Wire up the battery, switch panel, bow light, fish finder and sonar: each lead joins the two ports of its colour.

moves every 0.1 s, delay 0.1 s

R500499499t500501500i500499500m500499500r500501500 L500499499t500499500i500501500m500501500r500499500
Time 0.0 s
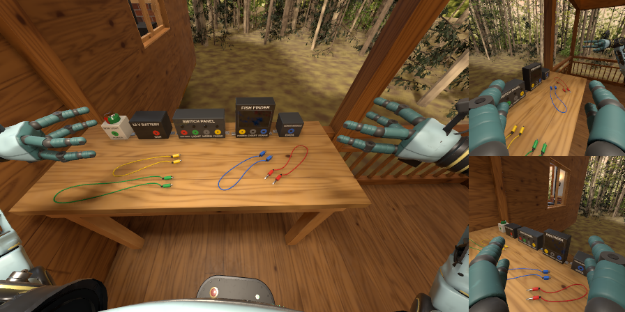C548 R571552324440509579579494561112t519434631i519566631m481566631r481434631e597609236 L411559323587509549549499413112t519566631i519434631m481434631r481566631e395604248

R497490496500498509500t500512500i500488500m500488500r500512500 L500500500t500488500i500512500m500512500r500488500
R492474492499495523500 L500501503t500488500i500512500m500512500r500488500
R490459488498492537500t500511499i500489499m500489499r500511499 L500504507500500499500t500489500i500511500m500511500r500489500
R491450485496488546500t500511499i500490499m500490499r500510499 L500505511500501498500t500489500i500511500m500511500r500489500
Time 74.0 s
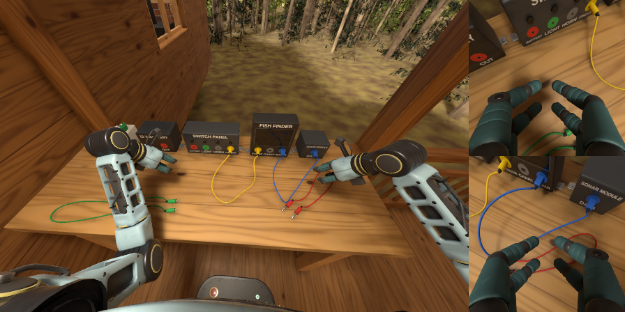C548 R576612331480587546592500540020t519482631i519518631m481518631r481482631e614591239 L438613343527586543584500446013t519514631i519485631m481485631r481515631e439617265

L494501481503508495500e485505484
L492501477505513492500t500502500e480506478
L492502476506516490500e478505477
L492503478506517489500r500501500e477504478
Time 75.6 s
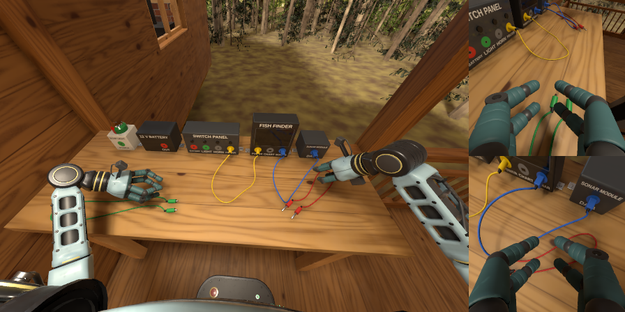C548 R576612331480587546592500540020t519482631i519518631m481518631r481482631e614591240 L431619321582553519526494404020t519518631i519482631m481482631r481518631e413616243

L496510493505515490500e479489503
L497510495504512492500e483490504
L497510495503509494500e488492504
L499507497502506497500e493496503
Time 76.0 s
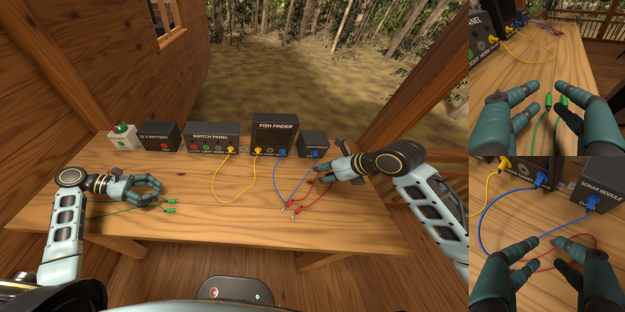C548 R576612331480587546592500540020t519482631i519518631m481518631r481482631e614591239 L431622319590543508509498400020t519518631i519482631m481482631r481518631e406612244

hold
hold
hold
hold
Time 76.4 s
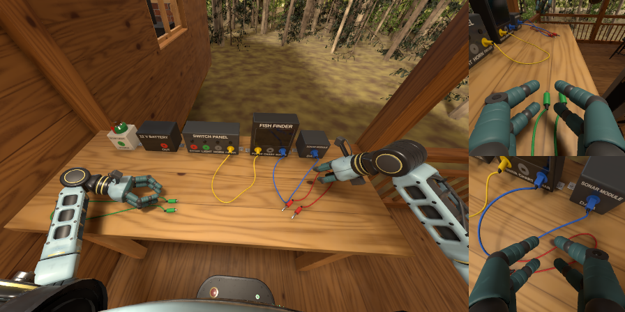C548 R576612331480587546592500540020t519482631i519518631m481518631r481482631e614591240 L430624318592539502502500400020t519518631i519482631m481482631r481518631e404611244

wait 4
L505505499e497498497
L509510499e494496494
L512517499e492495493
L513520499e492495493
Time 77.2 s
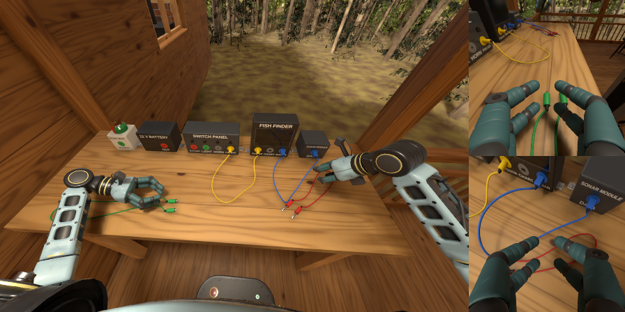C548 R576612331480587546592500540020t519482631i519518631m481518631r481482631e614591239 L432626318592539502503500400020t519518631i519482631m481482631r481518631e403610244

L511521499e496497495
L508519499
L505514499
L503511499
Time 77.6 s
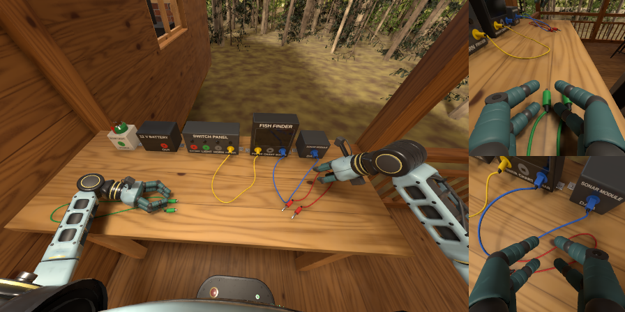C548 R576612331480587546592500540020t519482631i519518631m481518631r481482631e615591239 L435632318592539502502500400020t519518631i519482631m481482631r481518631e401609242

hold
L501503499
hold
hold
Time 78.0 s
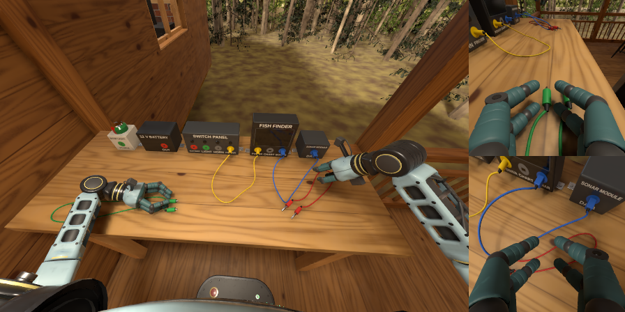C548 R576612331480586546592500540020t519482631i519518631m481518631r481482631e614591240 L436635318592539503503500400020t519518631i519482631m481482631r481518631e402610242

Lt500495500i500505500m500504500r500496500
hold
Lt500495500m500504500
Lt500495500i500505500m500505500r500495500
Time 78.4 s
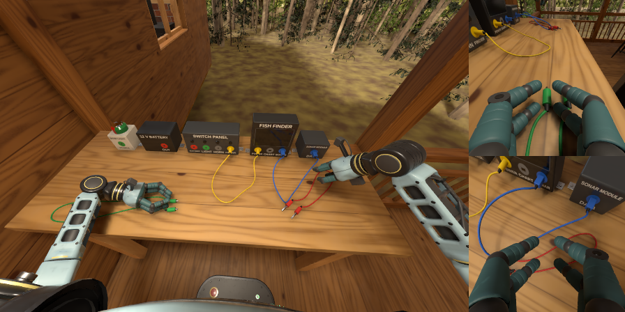C548 R576612332480587546592500540020t519482631i519518631m481518631r481482631e614591240 L436635318592539503503500400013t519515631i519485631m481483631r481518631e402610242

Lt500495500i500505500m500506500r500494500
Lt500495500
Lt500495500i500505500m500507499r500493499
Lt500495500i500505500m500508499r500492499
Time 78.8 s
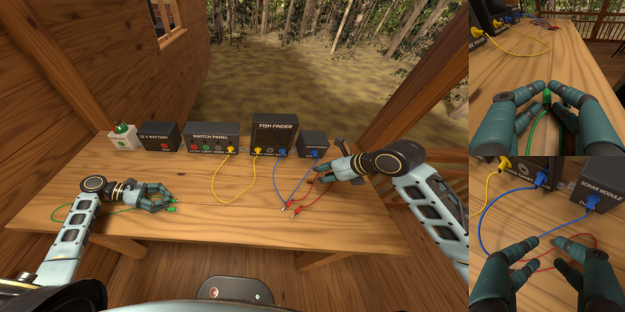C548 R576612332480586546592500540020t519482631i519518631m481518631r481482631e614591240 L436635318592539503503500400002t519509631i519490631m481484632r481516632e402610242

Lt500495500i500505500
Lt500495500i500505500m500508499r500493499
Lt500494500i500507500m500503499r500497499
Lt500497498i500504498m500505498r500496498
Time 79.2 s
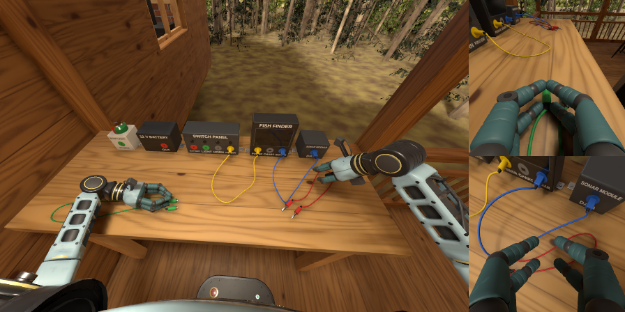C548 R576612332480586546592500540020t519482631i519518631m481518631r481482631e614591240 L436635318592539503503500400000t519505632i519492632m481487632r481512632e402610242

Lt500491496i500513494m500513495r500488496
Lm500514495
L500502498t500491496i500513494r500489496
L497496499t500490495i500514493m500515494r500489495
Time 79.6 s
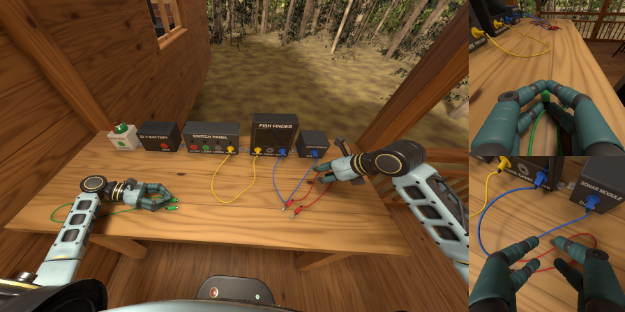C548 R576612331480587546592500540020t519482631i519518631m481518631r481482631e614591240 L436635318592539503503501400000t519504632i519493633m481488632r481508631e402610242

L494488502499498501500i500516493m500516494r500488495
L486481507499494503500t500489495i500517492m500516493r500487494
L480478511499488506500t500488495i500518491m500517493r500485493
L475480514499484508500t500488494i500520490m500518492r500484492
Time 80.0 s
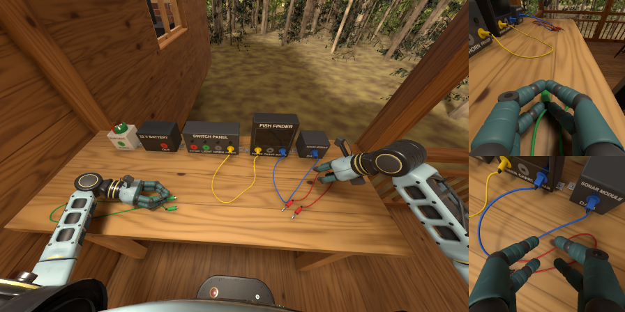C548 R576612331480587546592500540020t519482631i519518631m481518631r481482631e615591239 L433631320591541506507500400000t519504632i519493633m481490632r481509632e401609242

L473483516499481509500t500487493i500521489m500519491r500482491
L470485518499480509500t500486492i500522488m500520490r500481490
L467487520498480509500t500485492i500523487m500521489r500480489
L463488522497479508500t500485492i500524487m500522489r500479489
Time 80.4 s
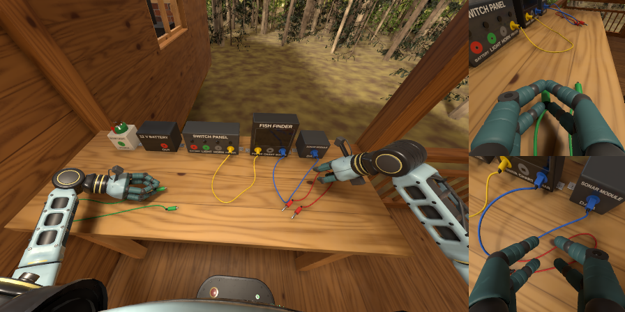C548 R576612331480587546592500540020t519482631i519518631m481518631r481482631e614591240 L425626325584549522525500403000t519503632i519493633m481490632r481509632e398607240

L460490525497478507500t500484492i500526486m500523488r500478488
L457491527498478506500t500483491i500527485m500525487r500477487
L455492528498478505500t500483490i500528483m500526486r500476486
L452493529499477503500t500482489i500529482m500526485r500474485
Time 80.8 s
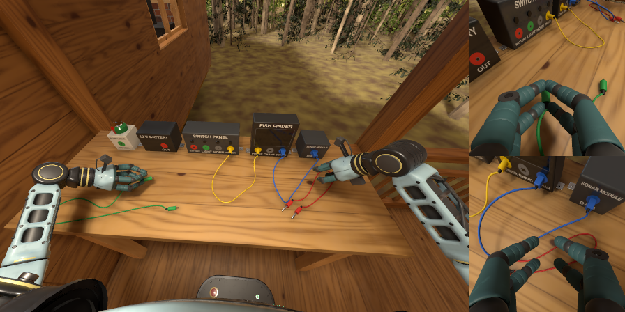C548 R576612331480587546592500540020t519482631i519518631m481518631r481482631e615591240 L410622335570558541551500414000t519503632i519493633m481491631r481508631e395604241

L451494530500477502500t500481489i500530481m500527484r500473484
L451496530501477500500t500481488i500531480m500528483r500472483
L451496530502477499500t500480488i500532479m500529482r500471482
L453498529503477498500t500479487i500533478m500530481r500470481
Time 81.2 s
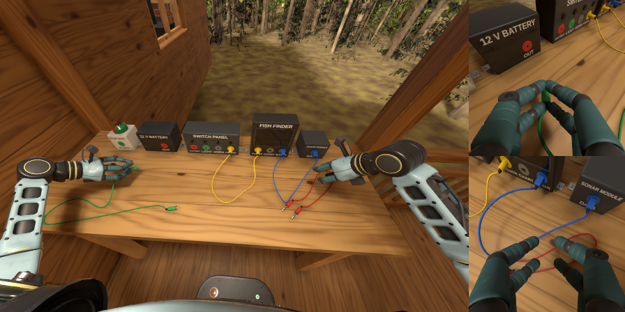C548 R576612331480587546592500540020t519482631i519518631m481518631r481482631e615591239 L395621345558559556569500428000t519503631i519493633m481491631r481508631e393602245

L455499528504477498500i500534477m500531480r500469480
L458501527506477497500t500478486i500535476m500532479r500468479
L461502525507478497500t500477486i500536475m500533478r500467478
L466504523508478497500t500477485i500536474m500534477r500467477
